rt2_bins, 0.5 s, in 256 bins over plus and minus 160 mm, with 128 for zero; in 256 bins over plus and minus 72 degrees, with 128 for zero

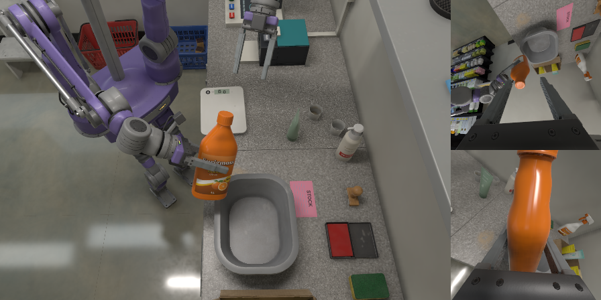R 539 -65 252, 65 56 -51, 76 -44 48, 60. L 471 119 406, 33 -64 -69, 89 46 -1, 62. Camera 852 -329 1047, -36 33 -87, 71 70 -3

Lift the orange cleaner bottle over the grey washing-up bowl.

0 128 127 128 127 128 128 83 135 95 130 162 102 73 57
